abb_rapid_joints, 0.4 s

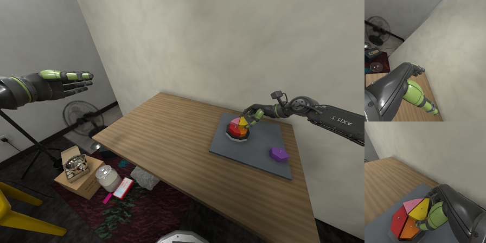R joints 100 60 -107 81 -62 37 -161, 588 -289 68, 0 57 -82, 100 1 1, 43, tips 15 6 125, 15 83 126, 6 45 63, -10 43 56, -22 42 51. L joints 27 64 18 126 65 -68 118, 466 315 328, 66 -74 -9, -71 -66 23, 96, tips 15 12 123, 21 -106 124, 4 -106 125, -13 -107 122, -28 -104 102. Torso joints 295. Base. Camera 94 -7 456, 77 5 -63, 6 -100 -1
T_ROB_R: MoveAbsJ [99.8,60.1,-107.2,81.3,-62.2,37.1,-160.9], vmax, fine, tool0;
T_ROB_R: g_MoveTo 43.5;
T_ROB_R: Set_thumb [14.7,5.6,124.6];
T_ROB_R: Set_index [15.4,83.4,125.7];
T_ROB_R: Set_middle [6.1,44.7,62.5];
T_ROB_R: Set_ring [-10.4,42.5,55.9];
T_ROB_R: Set_little [-21.9,41.9,50.9];
T_ROB_L: MoveAbsJ [26.5,63.7,17.5,125.9,65.0,-68.2,117.8], vmax, fine, tool0;
T_ROB_L: g_MoveTo 96.0;
T_ROB_L: Set_thumb [15.0,12.0,123.1];
T_ROB_L: Set_index [21.1,-105.6,124.2];
T_ROB_L: Set_middle [4.0,-106.2,125.3];
T_ROB_L: Set_ring [-12.6,-106.9,121.5];
T_ROB_L: Set_little [-28.1,-104.4,102.2];
Set_torso [295.2];
Set_base [0.0,0.0,0.0];

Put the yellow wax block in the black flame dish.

T_ROB_R: MoveAbsJ [98.5,59.8,-106.9,80.6,-61.8,36.4,-161.8], vmax, fine, tool0;
T_ROB_R: g_MoveTo 28.7;
T_ROB_R: Set_thumb [16.2,21.5,123.5];
T_ROB_R: Set_index [16.3,68.8,124.4];
T_ROB_R: Set_middle [6.1,44.2,62.7];
T_ROB_R: Set_ring [-10.6,42.8,55.5];
T_ROB_R: Set_little [-21.3,41.3,51.1];
T_ROB_L: MoveAbsJ [26.6,63.7,17.2,125.8,65.0,-68.1,117.8], vmax, fine, tool0;
Set_base [-0.1,0.2,0.0];
